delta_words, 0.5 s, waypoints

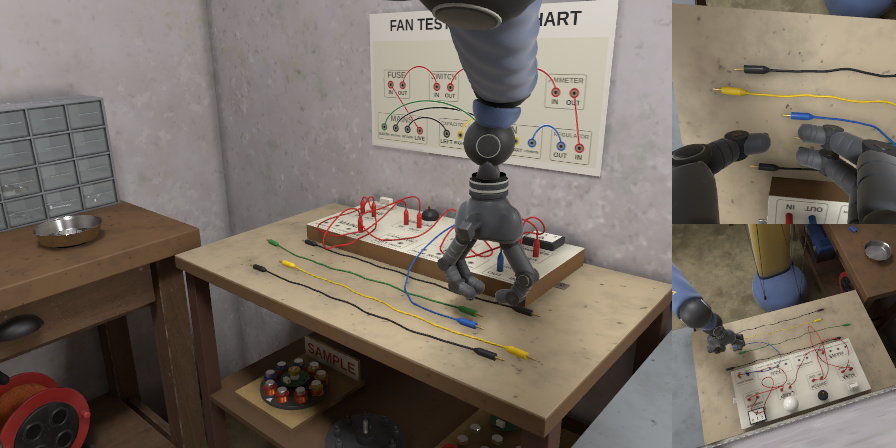R 235 442 891, 3 100 -2, -72 3 69, 30, tips 0 -27 159, 15 25 160, -15 26 160. Base. Camera 496, -1 32 95, 100 4 0

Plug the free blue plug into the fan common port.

R left 7 down 10 near 7 close 1t500500500i500500500m500499500 B500500500
